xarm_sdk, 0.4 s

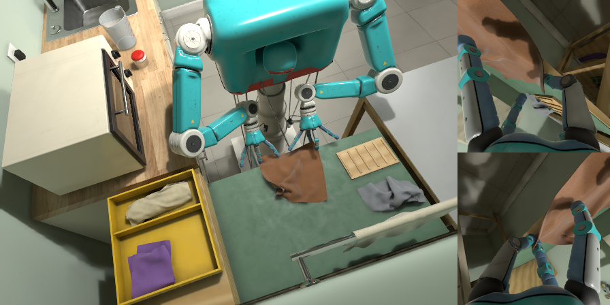R 296 -150 761, 71 -1 -71, 71 -3 71, 0, tips 0 -5 124, 76 0 122, 0 3 127, -76 0 122. L 315 71 781, 72 -3 -69, -69 6 -73, 37, tips 0 24 124, 96 0 109, 0 -26 124, -95 0 110. Base. Camera 774 -264 1773, -48 0 -88, 25 96 -14
right.set_servo_cartesian([296.4, -149.9, 761.1, 134.9, -0.5, 88.3])
right.set_gripper_position(0)
right.move_thumb(0.0, -4.7, 123.9)
right.move_index(75.8, 0.0, 121.6)
right.move_middle(0.0, 2.7, 126.5)
right.move_ring(-75.6, 0.0, 121.6)
left.set_servo_cartesian([314.5, 71.3, 780.6, -133.5, 1.1, -93.6])
left.set_gripper_position(252)
left.move_thumb(0.0, 24.4, 123.5)
left.move_index(96.0, 0.0, 108.8)
left.move_middle(0.0, -26.5, 123.6)
left.move_ring(-94.9, 0.0, 109.8)
base.move(0.0, 0.0, 0.0)

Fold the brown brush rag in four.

right.set_servo_cartesian([296.3, -149.9, 761.2, 134.9, -0.6, 88.3])
right.set_gripper_position(1)
right.move_thumb(0.0, 15.6, 109.8)
right.move_index(75.6, 0.0, 121.7)
right.move_middle(0.0, -30.9, 102.1)
right.move_ring(-76.2, 0.0, 121.6)
left.set_servo_cartesian([312.1, 72.1, 776.7, -134.4, 0.7, -93.6])
left.set_gripper_position(137)
left.move_thumb(0.0, 14.8, 123.5)
left.move_index(96.2, 0.0, 108.7)
left.move_middle(0.0, -17.2, 123.7)
left.move_ring(-96.0, 0.0, 108.4)
